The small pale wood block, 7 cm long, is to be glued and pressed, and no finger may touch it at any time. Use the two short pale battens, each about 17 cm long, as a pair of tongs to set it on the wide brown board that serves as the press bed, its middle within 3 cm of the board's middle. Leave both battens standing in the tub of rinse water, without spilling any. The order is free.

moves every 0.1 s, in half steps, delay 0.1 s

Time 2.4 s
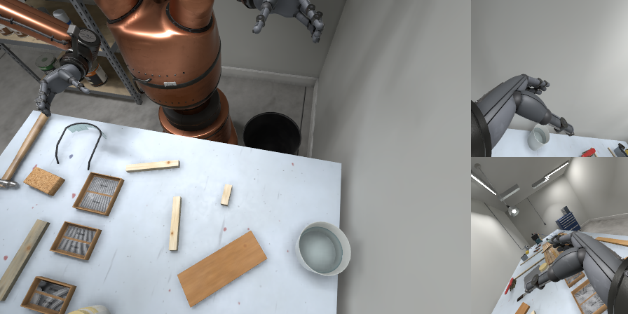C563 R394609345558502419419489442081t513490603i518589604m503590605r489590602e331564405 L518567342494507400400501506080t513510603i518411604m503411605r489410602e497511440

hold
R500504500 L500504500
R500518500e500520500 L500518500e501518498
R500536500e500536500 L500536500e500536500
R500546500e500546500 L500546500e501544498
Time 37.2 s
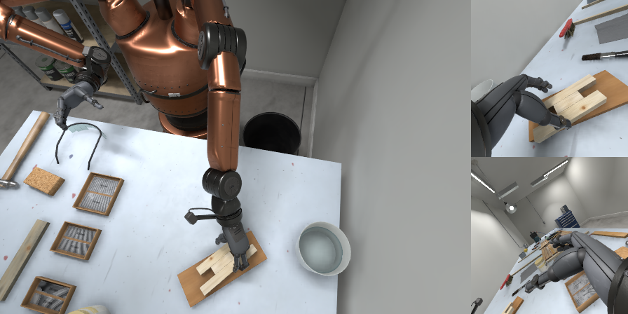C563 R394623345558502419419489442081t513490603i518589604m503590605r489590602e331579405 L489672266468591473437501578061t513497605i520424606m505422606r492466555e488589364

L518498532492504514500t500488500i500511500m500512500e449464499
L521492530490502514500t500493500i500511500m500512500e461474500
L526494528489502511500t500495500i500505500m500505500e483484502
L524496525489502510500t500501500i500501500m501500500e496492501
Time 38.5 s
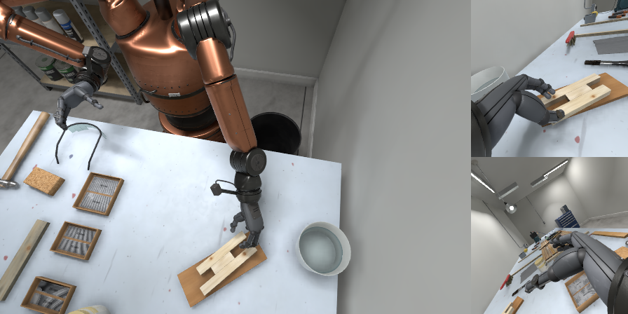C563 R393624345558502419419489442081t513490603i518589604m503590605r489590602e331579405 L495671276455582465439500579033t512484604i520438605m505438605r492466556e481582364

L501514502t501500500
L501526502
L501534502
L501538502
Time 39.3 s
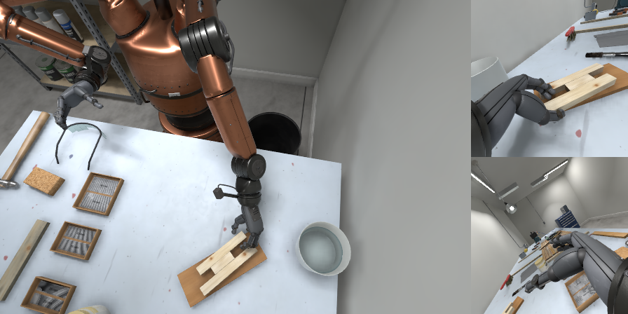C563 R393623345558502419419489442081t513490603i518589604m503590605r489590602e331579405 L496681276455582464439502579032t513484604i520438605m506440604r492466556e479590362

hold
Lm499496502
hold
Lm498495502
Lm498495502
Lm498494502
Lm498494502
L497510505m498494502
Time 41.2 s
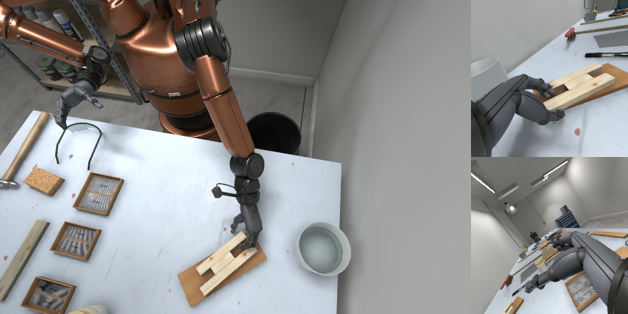C563 R393623345558502419419489442081t513490603i518589604m503590605r489590602e332579405 L495681277456582463439502579034t513484604i520438605m505436605r492466556e478590362

L499504504
L499500504m498500501
L499496504
Lm499502500
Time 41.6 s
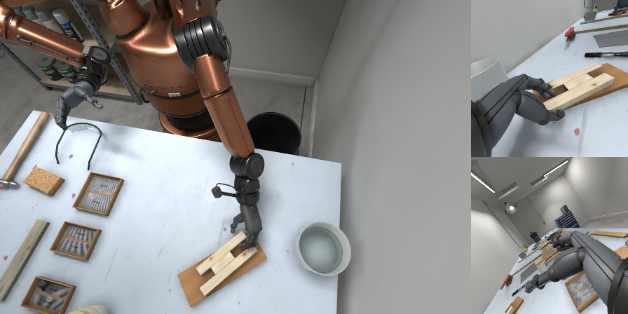C563 R393624345558502419419489442081t513490603i518589604m503590605r489590602e331579405 L495680277456582464439501579035t513484604i520438605m504435606r492466556e478589362

hold
L501504502
L500508500m502501499
L500512500m501500499
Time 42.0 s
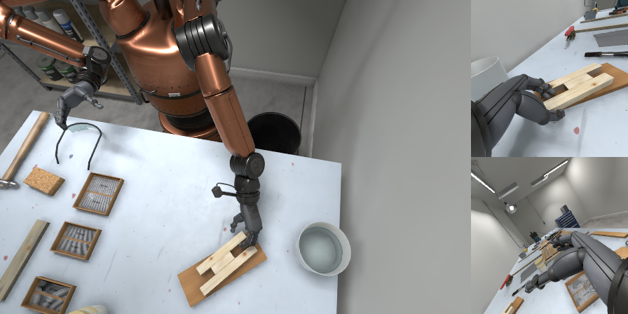C563 R393623345558502419419489442081t513490603i518589604m503590605r489590602e331579405 L495681277455582465439500579034t513484604i520438605m503437606r492466556e479589362

L500510500m502500499
L500504500
hold
hold
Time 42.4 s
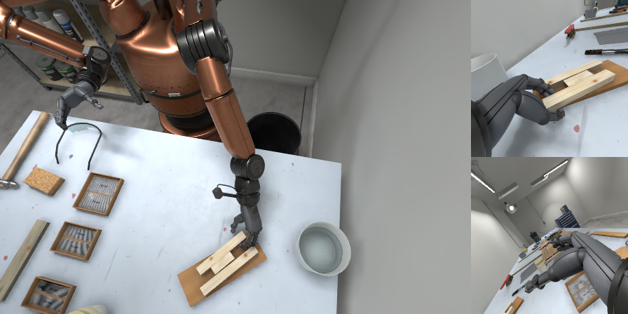C563 R393624345558502419419489442081t513490603i518589604m503590605r489590602e331579405 L495682277455582465439500579033t513484604i520438605m506437605r492466556e478591362

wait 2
Lt500496500i500505500m500505500
hold
Lt500496500i500505500
Lt500496500i500505500m500505500
Li500505500m500505500
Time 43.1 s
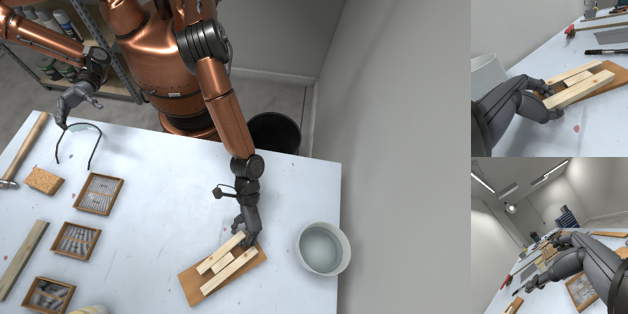C563 R393624345558502419419489442081t513490603i518589604m503590605r489590602e331579405 L495682277455582465439500579025t513480604i520443605m506442605r492466556e478591362

Lt499496500i500505500
Lt499501500i500501500m500505500
Lt500499500i500502500m499500500
Lt501491498i499505499m499503499r500500498
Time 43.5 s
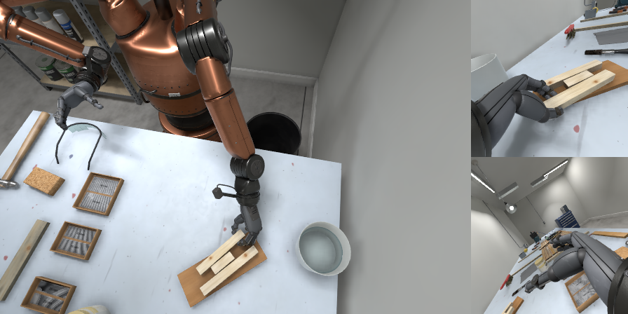C563 R394624345558502419419489442081t513490603i518589604m503590605r489590602e331579405 L495682277455582465439500579021t513480605i520446606m506447605r492466556e478590362

Lt502482495i499509497m499506497
Lt502477493i498511496m500509496r500500497
Lt502479493
L499490504t502479493i498512496m500510496r500500498
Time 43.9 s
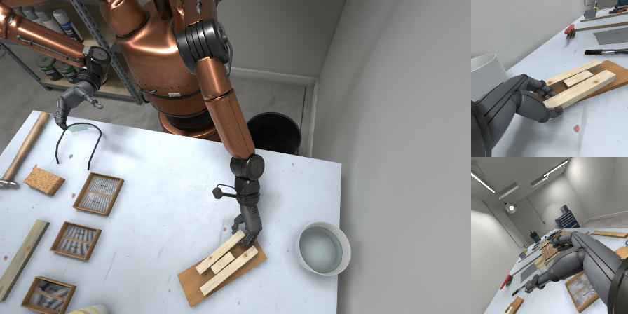C563 R393624345558502419419489442081t513490603i518589604m503590605r489590602e331579405 L495682277455582465439500579018t513477604i520447605m505447605r492466553e478591362

L497470505r500500498
L496448507501500498500r500500498
L499432510503502497500
L506432508506506493500r500500498
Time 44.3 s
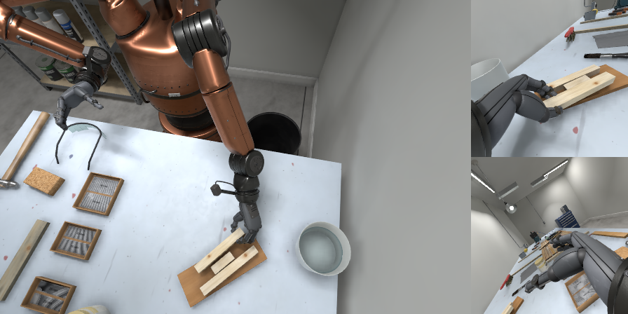C563 R393624345558502419419489442081t513490603i518589604m503590605r489590602e332579405 L494674278456583465439500579017t513477604i520447605m506447605r492466551e478581364

L515444504509510490500e540450521
L520454501512510487500
L523454498510510484500r500499498e534470520
L524452496510512484500e501478511
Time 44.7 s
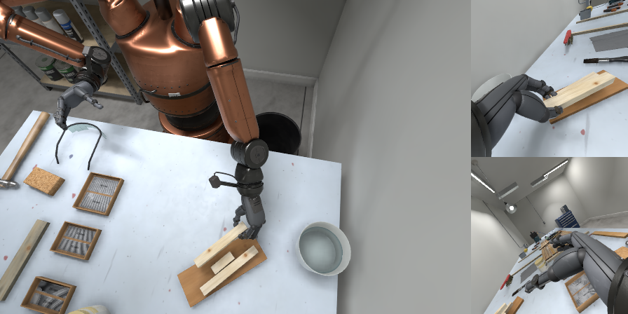C563 R394624345558502419419489442081t513490603i518589604m503590605r489590602e332579405 L498663279461588474444500583017t513477604i520447605m506447605r492466550e485572368

L532446496514516477500e465488499
L538442496517520469500e448496492
L545442494518522465500r500499499
L550442493518524463500
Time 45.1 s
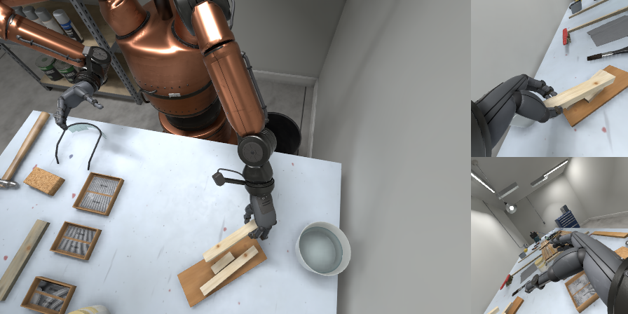C563 R393623345558502419419489442081t513490603i518589604m503590605r489590602e332579405 L506651278476596487456501590017t513477604i520447605m506447605r492465548e477571368

L552446493517524461500
L552450491515524460500
L553452489513522460500
L553456489509522459500
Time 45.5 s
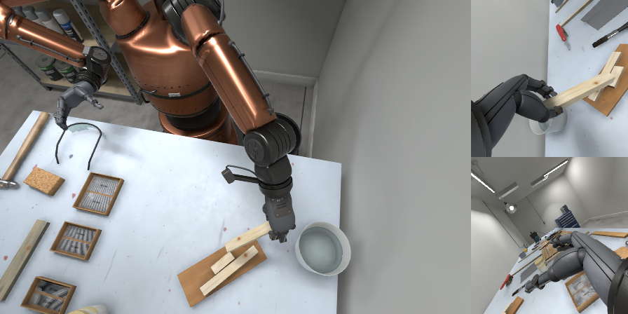C563 R393624345558502419419489442081t513490603i518589604m503590605r489590602e331579405 L519639276505600502473500596017t513477604i520447605m506447605r492464547e478575366

L554458492507524458500
L554460492505524458500
L555462490503524457500
L556466490503524459500
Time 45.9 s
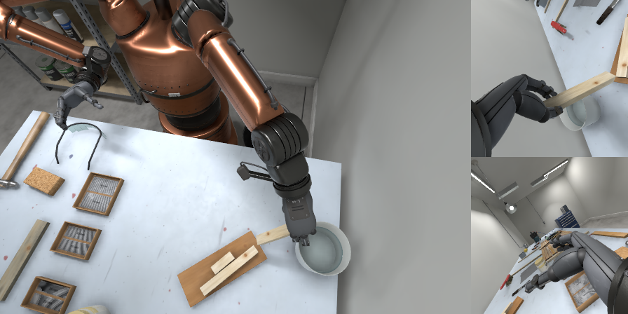C563 R394624345558502419419489442081t513490603i518589604m503590605r489590602e331579405 L532630274536593503491500600017t513477604i520447605m506447605r492464547e481578365

L556470492501524459500
L556472492497524458500
L556476492495522457500
L556484492494522459500
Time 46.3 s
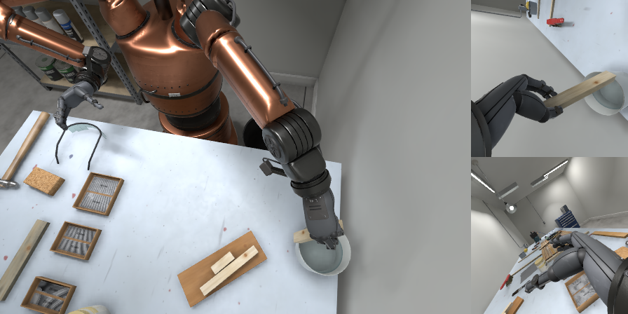C563 R394624345558502419419489442081t513490603i518589604m503590605r489590602e331579405 L545623272563577494510500600017t513477604i520447605m506447605r492464547e484577366

L545500494494518467500
L532512498496512478500
L515508500497506489500
hold
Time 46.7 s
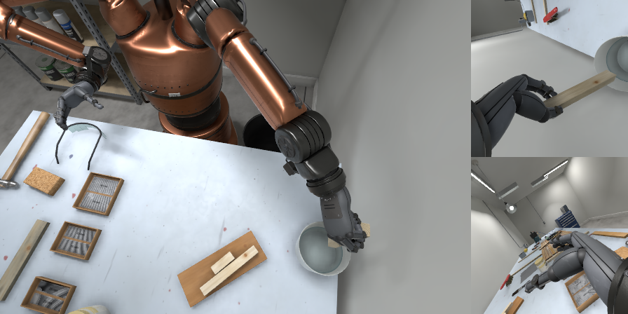C563 R394624345558502419419489442081t513490603i518589604m503590605r489590602e331579405 L554623270577562483522500598017t513477604i520447605m506447605r492464547e488577367

hold
L500500500
hold
hold
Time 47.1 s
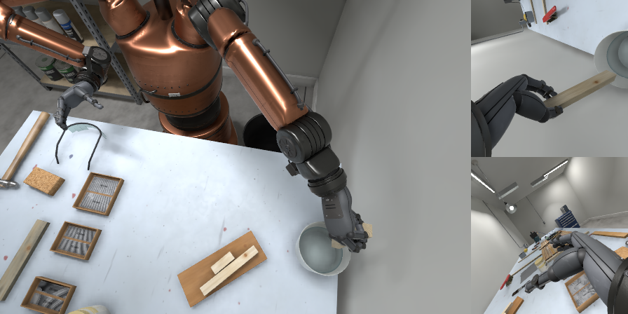C563 R394624345558502419419489442081t513490603i518589604m503590605r489590602e331579405 L555623270577561483522500598017t513477604i520447605m506447605r492464547e488577367

hold
L498506501501500498500t502481494i498511497m499509497
L496514501500500494500t502484495i499509497m499507497
L494516498500500494500t501487497i499508498m499506498
L496514499502500494500t501488497i499507498m500505498
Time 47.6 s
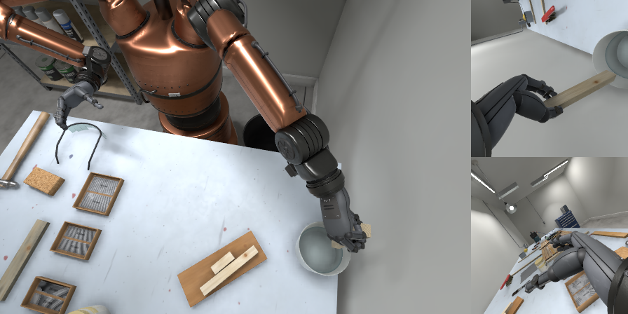C563 R394624345558502419419489442081t513490603i518589604m503590605r489590602e331579405 L554625270579559483522499598018t513477604i520447606m505447605r492464547e486578366

L498514501t501489497
L499512502t501490497i499506498m500504498
L500512500t501491498m500504499
L500512500i499505499m500503499
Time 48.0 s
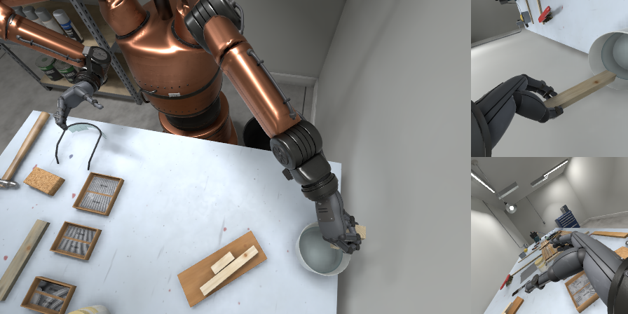C563 R394624345558502419419489442081t513490603i518589604m503590605r489590602e331579405 L554628270580558483522498598018t513478604i520447606m505447605r492464547e486580366

L500512500t501491498
L499510502
L499510502
L500510500t501492498
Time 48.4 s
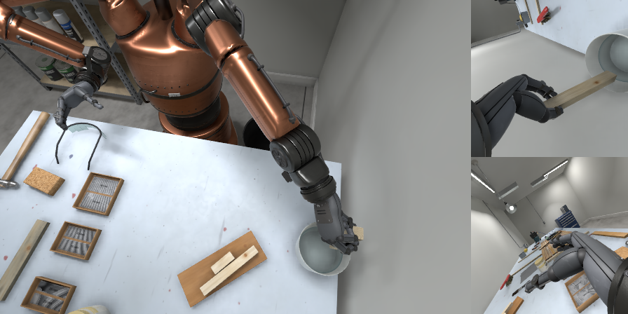C563 R394624345558502419419489442081t513490603i518589604m503590605r489590602e331579405 L553631270580558483522498598019t513478604i520447606m506447605r492464547e486581365

L500512500
L500512500
L500512500r500500501
L500510500
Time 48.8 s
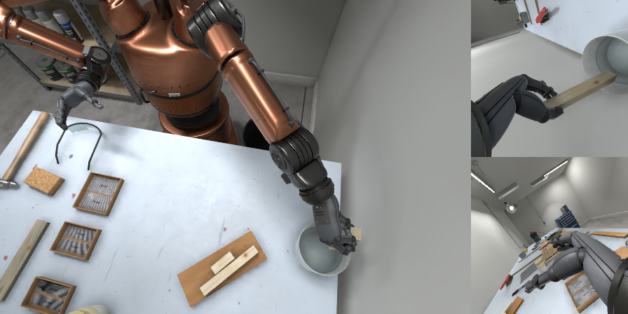C563 R394624345558502419419489442081t513490603i518589604m503590605r489590602e331579405 L553633270580558483522498598019t513478604i520447606m506447605r492464547e486582365

L500510500
L499508502
L499504502
hold
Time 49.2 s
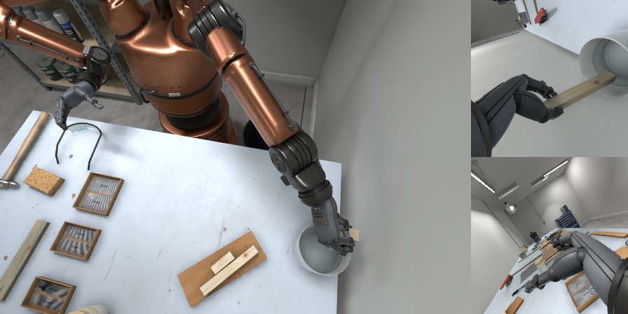C563 R394624345558502419419489442081t513490603i518589604m503590605r489590602e331579405 L553636270580558483522498597019t513478604i520447606m506447605r492464548e486583365

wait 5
L502498501
hold
hold
hold
L500514500498500499500
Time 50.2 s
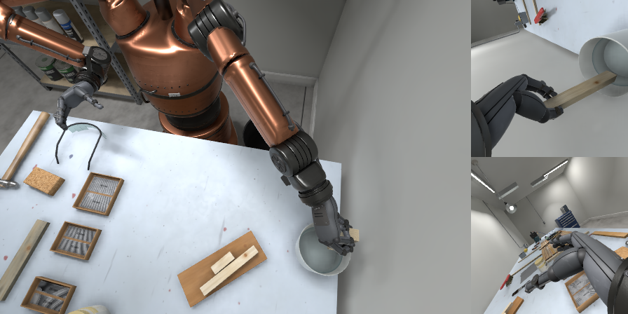C563 R394624345558502419419489442081t513490603i518589604m503590605r489590602e331579405 L554636270580558483522498597019t513478604i520447606m506447605r492464548e487583365

L501530498
L501540498
L501542498500502500500
L499542498
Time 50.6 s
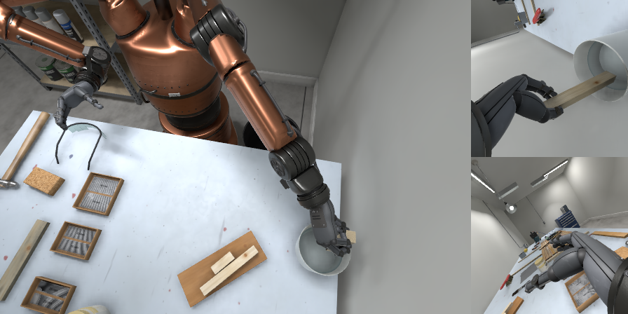C563 R394624345558502419419489442081t513490603i518589604m503590605r489590602e332579405 L554642269580558482522499597019t513478604i520447606m506447605r492464548e488588364

L500542500
L500534500
L500524500
L500518500
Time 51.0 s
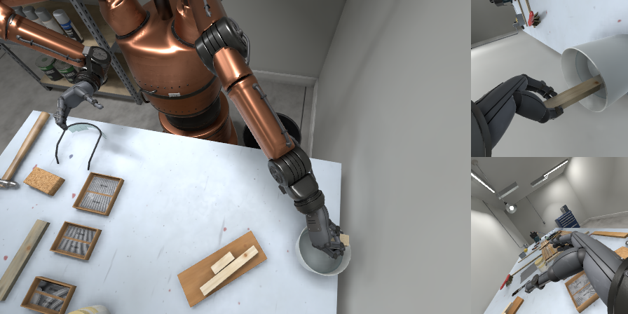C563 R394624345558502419419489442081t513490603i518589604m503590605r489590602e331579405 L554651269580558482523499597019t513478604i520447606m506447605r492464548e489594364

L499514502
L500506500
L500502500
hold
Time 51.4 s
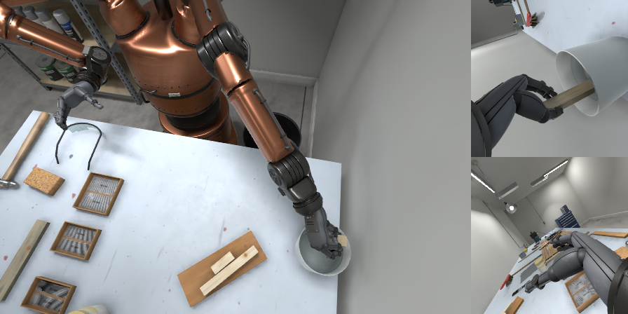C563 R393623345558502419419489442081t513490603i518589604m503590605r489590602e331579405 L554653269580557482523499597019t513478604i520447606m506447605r492464548e489596363

hold
hold
Lt501496499i500502499m500502499
Lt501500500i500501500m500501500
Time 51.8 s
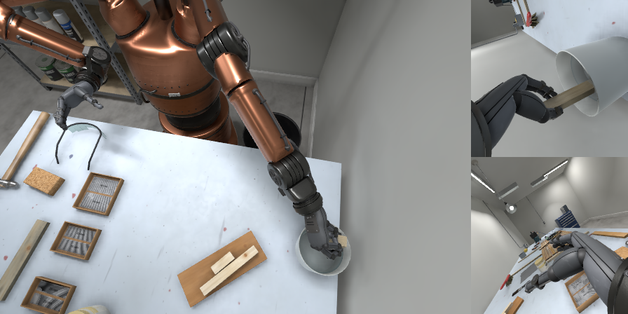C563 R393624345558502419419489442081t513490603i518589604m503590605r489590602e331579405 L554653269580557482523499597019t512478604i520447606m506447605r492464548e489595363

Lt500502500i500498500m500498500
Lt500504500i500495500m500495500
Lt500510500i500486500m500487500r500501502
Lt500511500i500485499m500486500r500501504
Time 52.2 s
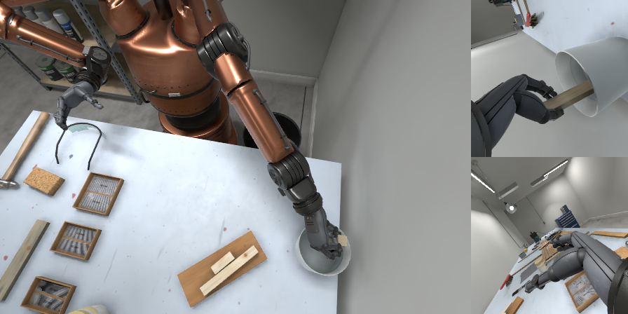C563 R394624345558502419419489442081t513490603i518589604m503590605r489590602e331579405 L554654269580558482523499597025t512482604i520444606m506444605r492464548e489596363

Lt500507500i500490499m500490500r500501505
Lr500501504
Lr500501504
hold
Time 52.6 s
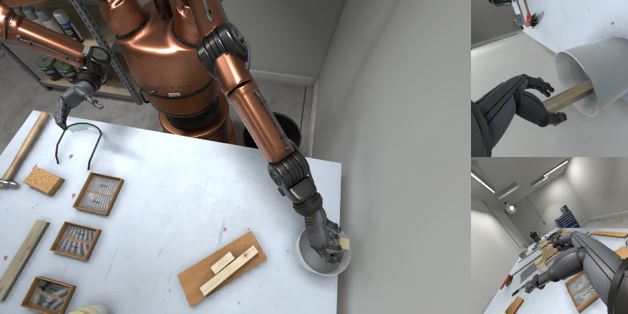C563 R394624345558502419419489442081t513490603i518589604m503590605r489590602e331579405 L554653269580558482523499597045t512490604i520432605m506432605r492466553e489596363

hold
hold
hold
hold
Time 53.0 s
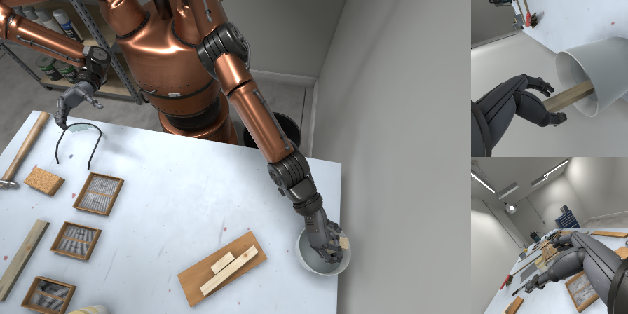C563 R394624345558502419419489442081t513490603i518589604m503590605r489590602e331579405 L554653269580558482523499597046t512490604i520432605m506432605r492466555e489596363

hold
hold
hold
hold
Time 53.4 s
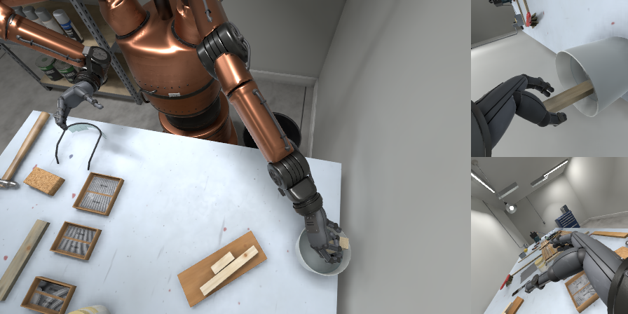C563 R394624345558502419419489442081t513490603i518589604m503590605r489590602e331579405 L554653269580558482523499597046t512490604i520432605m506432605r492466555e489596363

hold
hold
hold
hold
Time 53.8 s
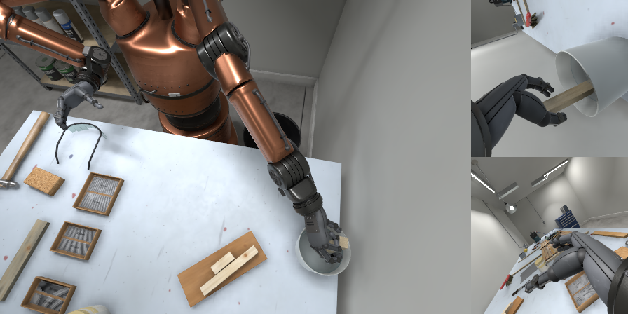C563 R394624345558502419419489442081t513490603i518589604m503590605r489590602e331579405 L554653269580558482523499597046t512490604i520432605m506432605r492466555e489596363

hold
hold
hold
hold
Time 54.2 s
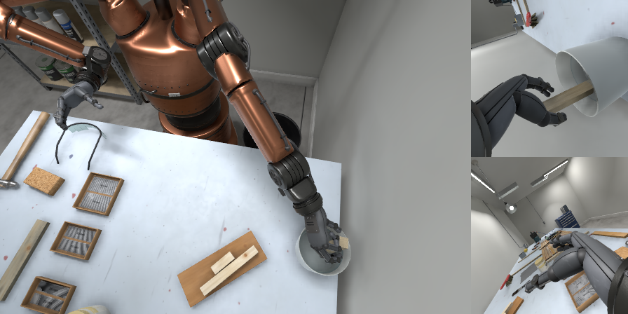C563 R394624345558502419419489442081t513490603i518589604m503590605r489590602e331579405 L554653269580558482523499597046t512490604i520432605m506432605r492466555e489596363

L491482504
L480464507
L471450509498500501500
L464446509
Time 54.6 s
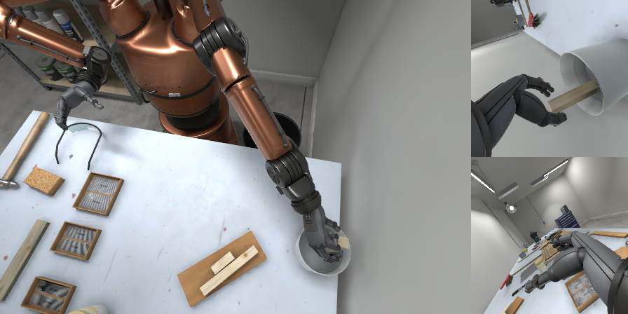C563 R394624345558502419419489442081t513490603i518589604m503590605r489590602e332579405 L550648270580558481523499597046t512490604i520432605m506432605r492466555e486587364

L457446507500494506500
L449452505504490516500
L442470501505484528500e439496496
L442490499507478537500e449524490
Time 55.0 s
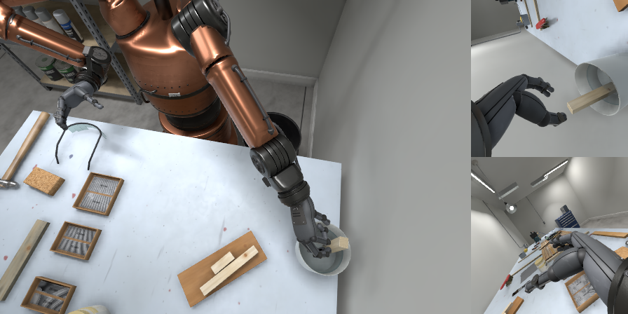C563 R393624345558502419419489442081t513490603i518589604m503590605r489590602e332579405 L540638271575564486518500598046t512490604i520432605m506432605r492466555e474580364

L444506493506476541500
L452514493504474540500
L460522495501474542500
L462526496499476541500
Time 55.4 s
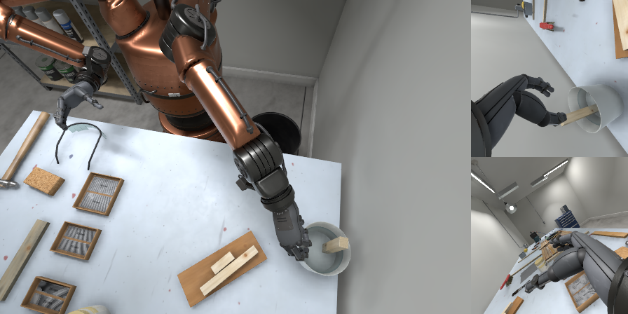C563 R393624345558502419419489442081t513490603i518589604m503590605r489590602e332579405 L529640271554584501498500600046t512490604i520432605m506432605r492466555e472587362

L464530495497476541500
L464530495493474542500
L466534495491474541500
L468536496491476541500
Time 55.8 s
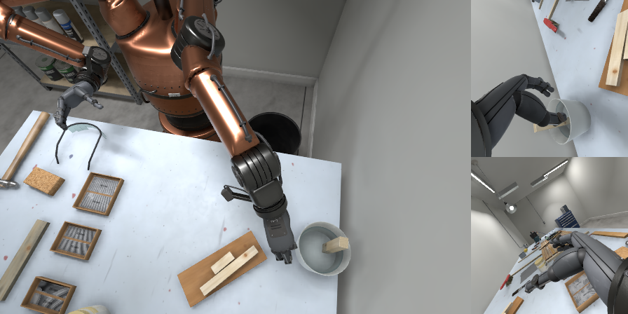C563 R394624345558502419419489442081t513490603i518589604m503590605r489590602e332579405 L519647269524597505478500598046t512490604i520432605m506432605r492466555e476592362

L469540494489476541500
L469540494485474540500
L470542496484474537500
L470544496482474537500
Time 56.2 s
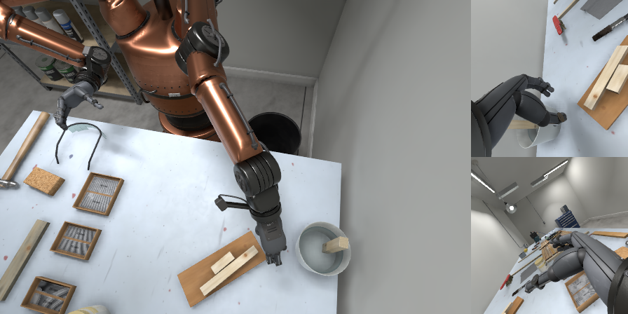C563 R394624345558502419419489442081t513490603i518589604m503590605r489590602e331579405 L511657268494600497460500592046t512490604i520432605m506432605r492466555e476593362

L472550495480476536500e494506500
L474554495480476534500
L480548497485482525500
L488534499490490514500
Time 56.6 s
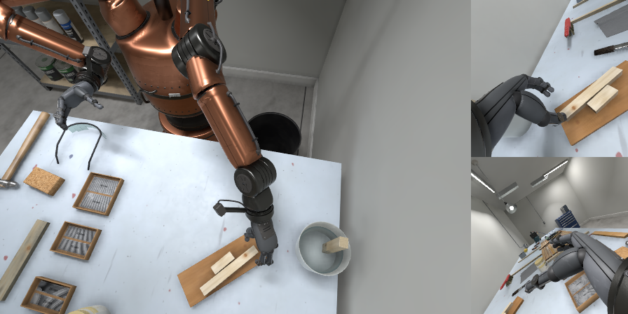C563 R394624345558502419419489442081t513490603i518589604m503590605r489590602e331579405 L504668266471594480443500582046t512490604i520432605m506432605r492466555e476595361

L496518501496494507500
L498506499
L500500500
hold
